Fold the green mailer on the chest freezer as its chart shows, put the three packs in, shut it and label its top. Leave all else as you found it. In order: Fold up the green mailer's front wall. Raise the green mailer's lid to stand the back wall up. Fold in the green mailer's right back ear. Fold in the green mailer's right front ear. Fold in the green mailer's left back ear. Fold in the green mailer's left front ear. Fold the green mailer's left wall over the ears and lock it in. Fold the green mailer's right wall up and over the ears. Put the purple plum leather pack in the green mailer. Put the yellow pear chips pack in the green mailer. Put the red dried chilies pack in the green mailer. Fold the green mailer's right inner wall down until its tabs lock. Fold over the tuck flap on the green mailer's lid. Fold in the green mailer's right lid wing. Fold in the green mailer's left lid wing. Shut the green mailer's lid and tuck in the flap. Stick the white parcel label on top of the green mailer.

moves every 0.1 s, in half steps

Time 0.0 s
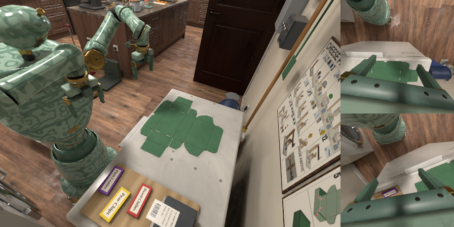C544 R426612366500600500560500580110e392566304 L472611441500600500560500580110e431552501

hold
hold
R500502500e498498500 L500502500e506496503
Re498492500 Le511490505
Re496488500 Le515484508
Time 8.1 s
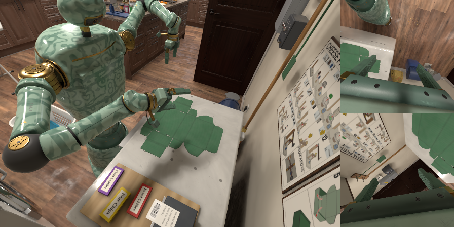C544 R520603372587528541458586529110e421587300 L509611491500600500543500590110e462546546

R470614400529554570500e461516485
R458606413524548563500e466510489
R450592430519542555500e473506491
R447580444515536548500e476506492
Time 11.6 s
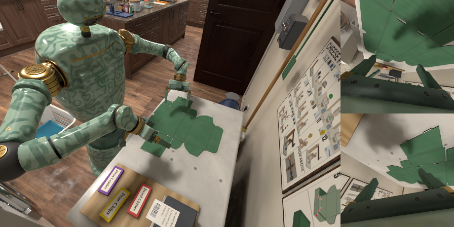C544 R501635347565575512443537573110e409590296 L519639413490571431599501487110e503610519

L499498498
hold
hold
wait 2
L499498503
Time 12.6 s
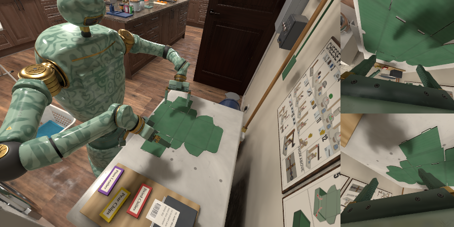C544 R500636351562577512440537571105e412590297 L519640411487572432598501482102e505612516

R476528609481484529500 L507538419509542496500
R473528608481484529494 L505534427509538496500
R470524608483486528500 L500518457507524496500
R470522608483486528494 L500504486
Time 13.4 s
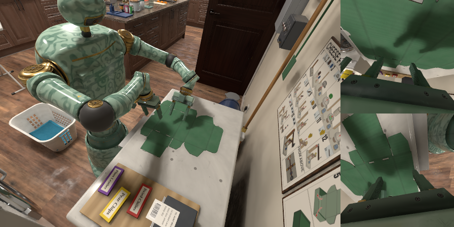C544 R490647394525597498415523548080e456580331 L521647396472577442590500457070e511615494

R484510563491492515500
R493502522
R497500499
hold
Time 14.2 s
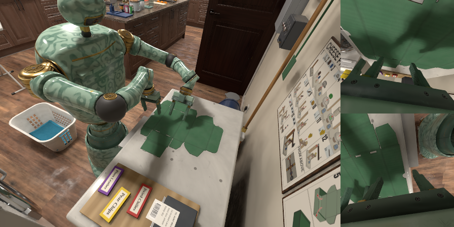C544 R487649405516598493411517542080e460585339 L521646396473577442590500457070e511615495

R500498500500500500500e494566499
Re494552502
hold
hold
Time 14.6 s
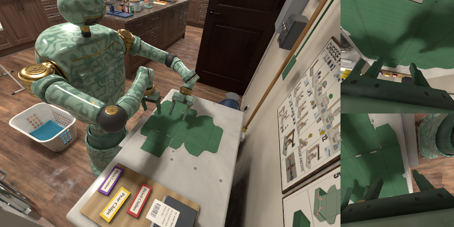C544 R487649405516599493411517542080e459595339 L521646396473577442590500457070e511615495

hold
R489526505 L507528500
R482552509 L516554502
R487552506 L513554501
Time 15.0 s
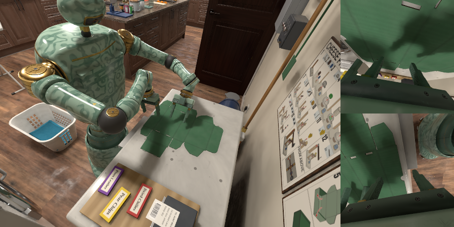C544 R485654406516599493411517542080e459599340 L523652396472577442590500457070e510617494

R495536503e492534503 L508540502
R500526500e494528502 L503528501
R503522498e494522502 L497520502
R502514496 L481514508
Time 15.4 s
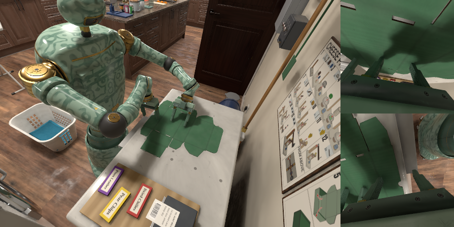C544 R485661406516599493411517542080e458605340 L524658397473576441591500458070e508620493

L463514517
L450514523501500502500
R501496502 L453514523
R506494498499500498500 L470514512
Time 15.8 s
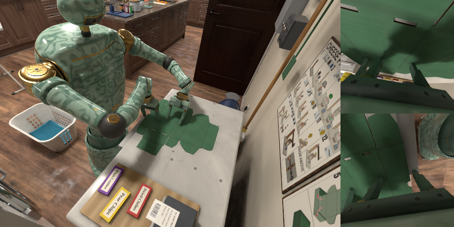C544 R485662405516599493411517542080e457606340 L518658399473576440591500458070e506621500

R513490494498500497500 L491514504
R518480491496500493500 L501514497
R526468488494500487500 L507514496
R532462486494502483500 L512514492
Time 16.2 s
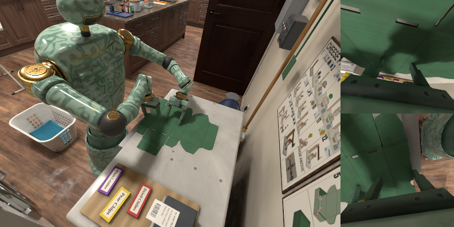C544 R487658405520598491411522541081e458603340 L517658400473576440591500458070e506621499

R537458483492502481500 L515514490
R540458481491502479500 L515514490
R542460480490500478500 L513514491
R542464480489500476500 L512514492
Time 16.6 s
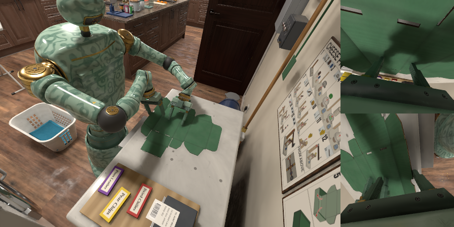C544 R494650401533593485415536539081e459596340 L521658398472576441591500458070e507621496

R538474482490502478500 L510514493
R521498491493502486500e501506504
R500522500497502492478
R489534505
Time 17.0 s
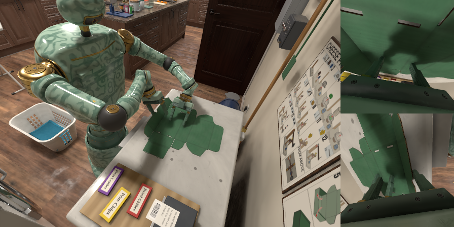C544 R498649400542589481420546538069e460596340 L522658397473575440591500458070e508621495

R489534505499500498464
R489528505
R489520505499500498467 L500510500504502499490
R493512504 L504496499
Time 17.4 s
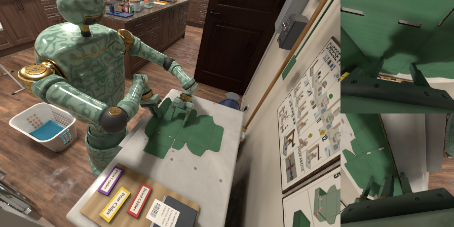C544 R495655401542588480420547537006e459600341 L523658397473576441591500458066e508620495

L519482500503500501488
L562480503
L600490507500500500497
R497508499505502504500 L601502508
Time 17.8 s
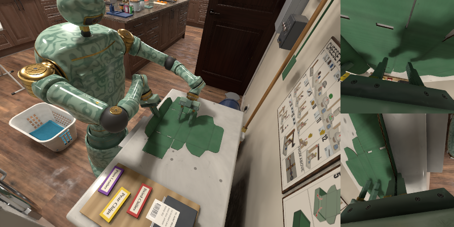C544 R495655401544587479421549536003e460599342 L535655398472576442591501458051e510617490

L578510506
L544518502
L518522498
L504514499
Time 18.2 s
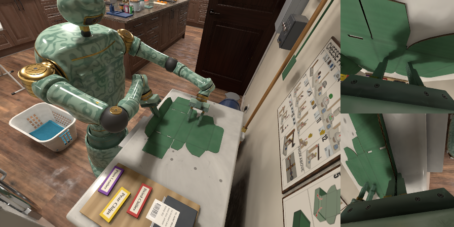C544 R495655401544587479421549536003e460599342 L545658399472576441591500458050e511616483

L503514501
hold
hold
R501486497505500504500
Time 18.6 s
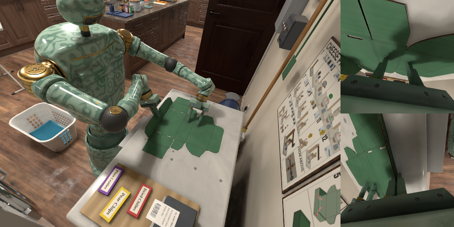C544 R495655401544587479421549536003e460599342 L545658399472575440591500458050e511616483

R505464497504496502500
R511446495502496499500
R514440493501498494500
R526436488500498493500
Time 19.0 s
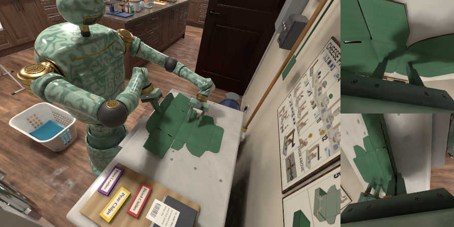C544 R497643400545587479420549535003e460592341 L546658399472575440591500458051e511616483

R536434486500498493500e498470489
R549436480499500491500
R557444477498500489500
R562456474498500489500
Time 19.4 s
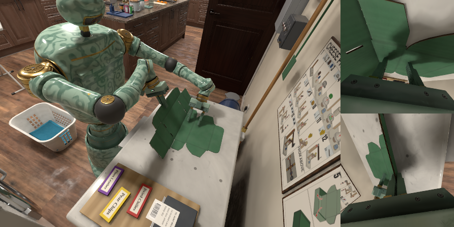C544 R506630396548585478422553533003e460585339 L546658398472575441591500458051e511616483

R562466474498500489500
R557478477499500491500
R544488483500500493500 L502506506
R519498492503500498500 L515474531
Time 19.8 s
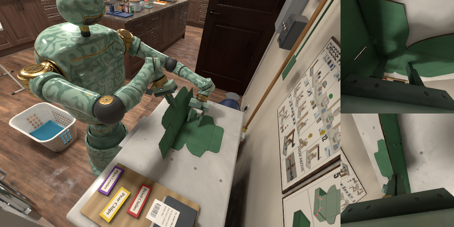C544 R516626392551583477424556533003e460585338 L546657399472576441591500458050e511616483

R495504503506500506500 L529436560503500501500
R473508513508500516500 L533422565500494507500
R459512517508502523500 L529436555497486517500
R454524521510500527500e501508502 L528462539492474529500
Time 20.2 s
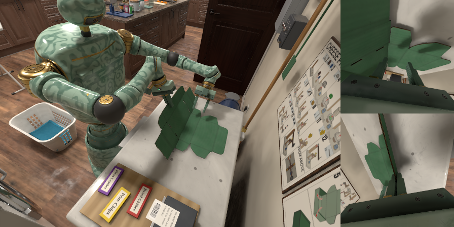C544 R510628394540590482418544536003e460584338 L553643412471572437593507465051e513610491

R454534521513500527500e500520500 L525484524489464538497
R457544518513500527500e499528498 L524498518487460546500
R460550516513500527500 L524500515486458548500
R467556515513500527500 L526502514487458546500
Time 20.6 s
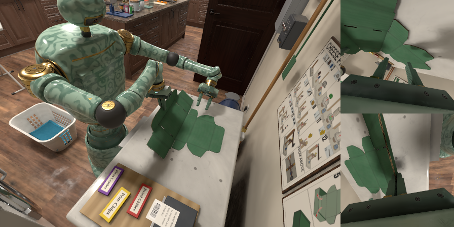C544 R502638398522597490411524539003e460589338 L559643416470555422592537491048e512611493

R474560512513500527500 L527502516487458546500
R484560508512502526500 L527500516487456546500e483532511
R489556505511502521500 L529500515487456546500e479540509
R494546502509502518500 L529502515486458548500e479540509
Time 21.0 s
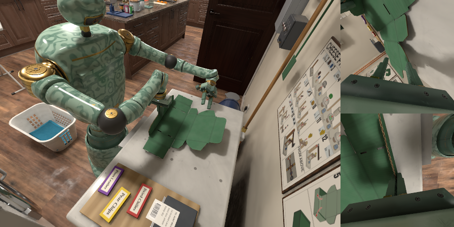C544 R498650400505600497408506540003e459598339 L565642419480538410573567512048e509617496

R500534500507500514500 L530502516486458545500e480536513
R502518499505500508500 L531502518486458545500e477530520
R500506500 L530500516488460544500e478530517
L519500511491474527500e485522510
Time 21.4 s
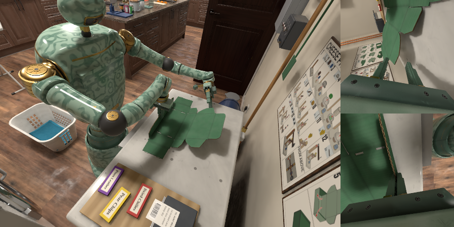C544 R499654399500600499408500540003e459601340 L572643423498525403542588522048e505624499

hold
hold
L497500499500500500500
hold
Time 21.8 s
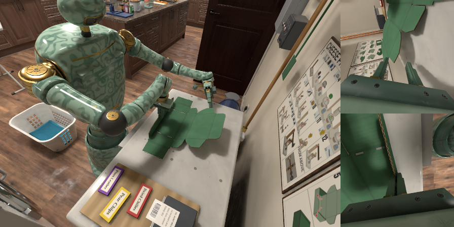C544 R499653399500600499408500540003e459601340 L572643424499524403540589522048e504625499

L496500493501502497500
L484496465500508488500
L472492435499514479500
L465494418497516478500
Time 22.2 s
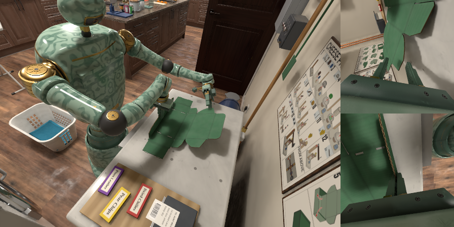C544 R499654399500600499408500540003e459601340 L569642417496524403548585519048e504626496

L463496417498516482494
L465494435496518483500
L464490456495524482490
L466486484493532478500
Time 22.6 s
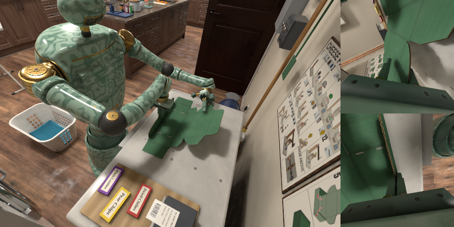C544 R499653399500600499409500540003e459601340 L560641402482523404564577507033e505627487

L466480503490538478492
L468478514489540476500
L468478516489540476491e515476464
L469478518489540476500e512476456
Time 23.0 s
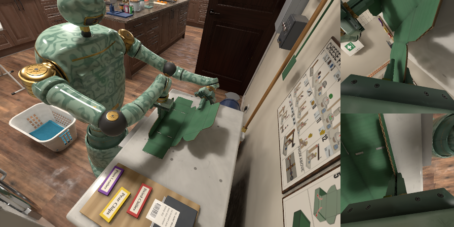C544 R499653399500600499408500540003e459601340 L554637405460520411575564481016e508623481

L471482514490538478496e513474454
L484490508495524484500e509478466
L497498502497510492488
L500500500
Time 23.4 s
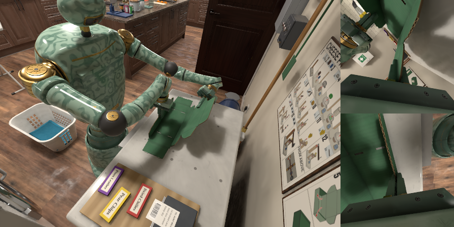C544 R499653399500600499408500540003e459601340 L551635406449521416577555467003e510618474

hold
R497502502499500491500 L489496505502500503500
R494504502495500482500 L475492509504500509500
R494504502494500480500 L464496514508500519500
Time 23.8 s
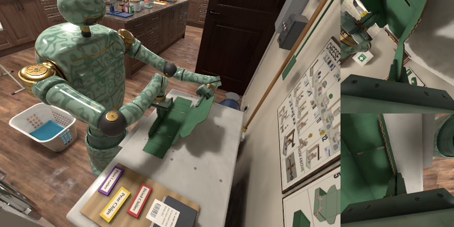C544 R498653400506600497408506539003e458601339 L549635407450521416576556468003e509621477

R497504502494502480500 L459502515511502528500
R498504501493502478500 L458510513512502530500
R498504501492502477500 L458516513511502524500
R498504501492502477500 L473508506501502502500
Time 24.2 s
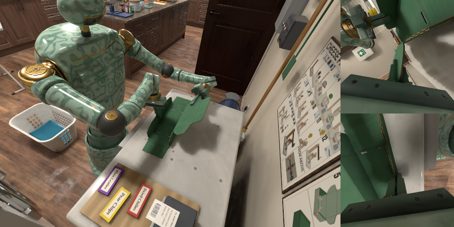C544 R496654400522597490411524538003e458601339 L541635411446518417566570473003e505627484

R500504500493502478500e498510501 L492496498491502475500
R500504500493502478500 L509488492483502459500
R498504501493502478500 L517490489480502451500
R498502501491502479500 L522498486479502449500
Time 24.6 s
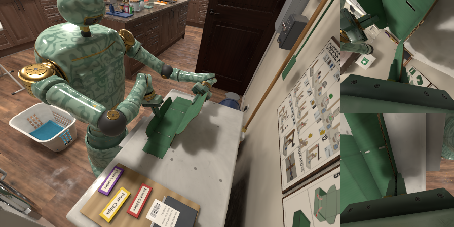C544 R495654401537592484416540537003e458601339 L544633409453523415584542465003e504629484

R498502501492500481532 L521504489481502453500
R500500500497500488500 L513506491488500470500
hold
hold
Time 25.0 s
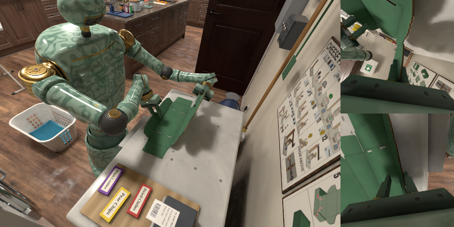C544 R495654401543588482419547536035e459601340 L546633408456525413589525462003e504630481

R496492501
R478456507501502502500
R462424508507508503500
R466430489520528509500 L498500501
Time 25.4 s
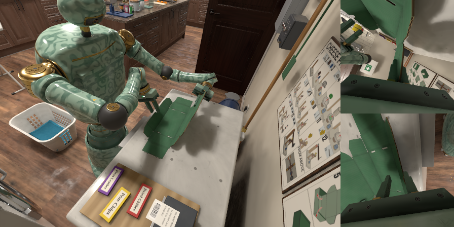C544 R490644402541590483420544541035e460593340 L547633408457525413589525462003e503630481

R479456464534550516500
R491474446546564520500e457500423
R496484438552570521500e441520414
R499488436553574523500e433526415
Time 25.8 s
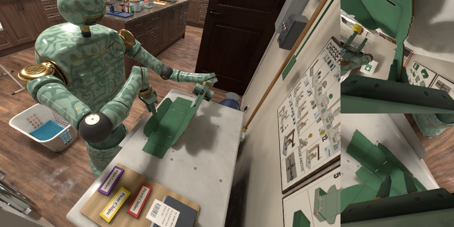C544 R489639390523597501447512584035e452591325 L547634408457525413589525462003e503630482

R502486437553574523500
R503486438552574521500
R504484437552574521500
R507486441555572522500
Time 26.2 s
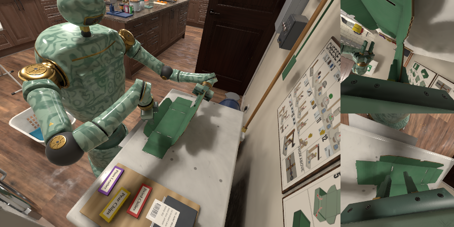C544 R489636377516594529501470595035e435596309 L547634408457525413589525462003e503630482

R512490442555570522495
R519498449552568525500
R528508455551568531489
R538520463552564533500
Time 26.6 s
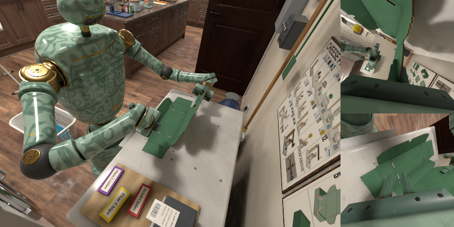C544 R494636366520581555553443563024e421601302 L546633408457525413589525462003e503630482

R545526466552562533494
R549530468553562534500
R550530467553562534494
R550532467552562533500
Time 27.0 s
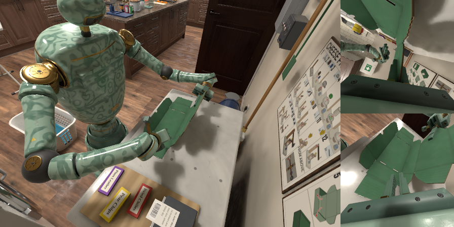C544 R505643359532561572585448507012e417609303 L546634408457525413589525462003e503630482

R550532467552562533496
R552530466553562534500
R553532463553562534495
R553532463553562534500
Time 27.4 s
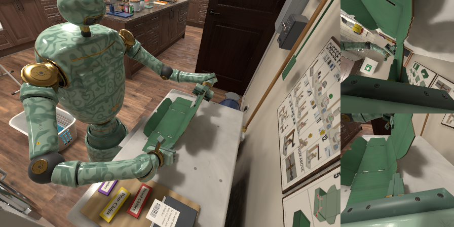C544 R516650350553543573584479450000e415616305 L547634408457525413589525462003e503630482

R549530466550558532500
R529518479529538519500
R510506493509514506500
hold
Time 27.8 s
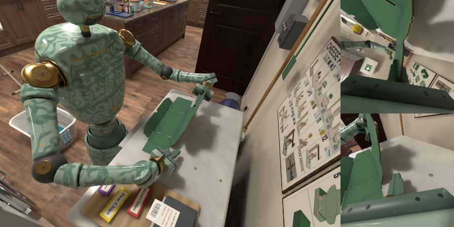C544 R522653346565537567572500430000e415620307 L547634408457525413589525462003e503630482

hold
hold
hold
R498498504
R499496506
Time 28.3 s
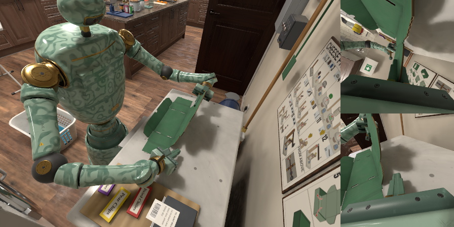C544 R522653347564537567572500431000e415620307 L547634408457525413589525462003e503630482

hold
hold
hold
R509510535500498500500
R511520564500496500500
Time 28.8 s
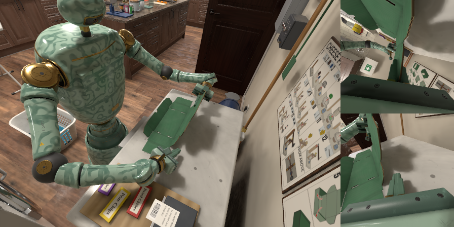C544 R522654349564537567572500431000e416621308 L546634408457525413589525462003e503630482

R489506560500494500500
R463486538500492500500
R450476533500488500500
R454476542500484500500
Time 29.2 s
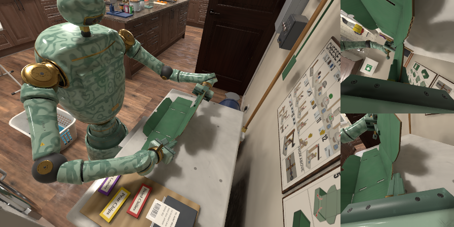C544 R517653360560537571576500435000e414620307 L546634408456525414589525462003e504630481

R471480555500482500500
R487488561500482500500
R505496559500488500500
R518504550
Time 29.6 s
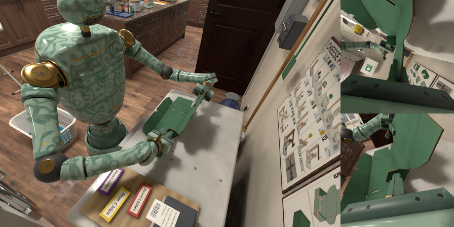C544 R514650372552537577583500444000e417620308 L546634408456525414589525462003e504629481

R526512540
R526514526
R499498491
R463480455500498500500
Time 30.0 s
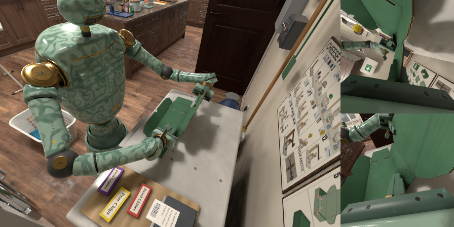C544 R518652376551537577583500445000e421621311 L547634408457525413589525462003e503630482

R429478439498494501500
R410486442493488504500
R393496460489482505500
R383502481489478505500
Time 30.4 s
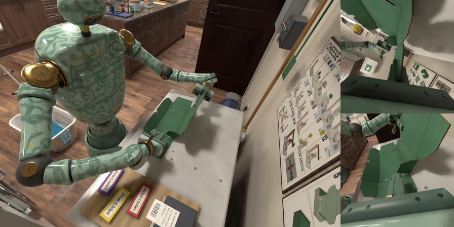C544 R500649365545542579587499451000e406616302 L546634408457525413589525462003e503630481

R383512500492480505500
R393520515493486504500
R404526529
R423526539
